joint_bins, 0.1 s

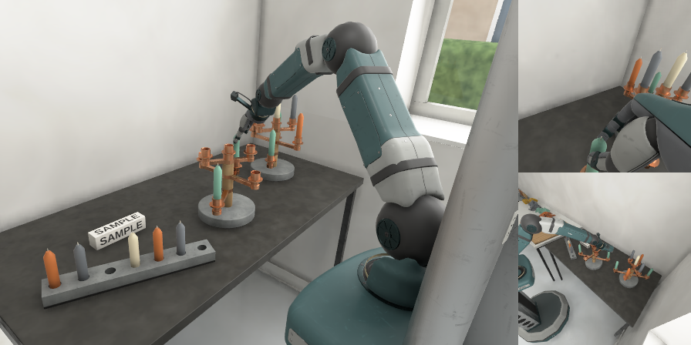R joints 16 38 83 14 42, 757 -162 971, 35 32 -88, 67 -74 0, 7, tips 15 31 124, 15 62 125, 6 45 63. Torso joints 570. Base. Camera -144 509 1342, 69 -60 -40, -63 -77 7

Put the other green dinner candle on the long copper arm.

128 128 128 128 128 17 128 126 129 128 130 129 128 128 128 128 128 128 128
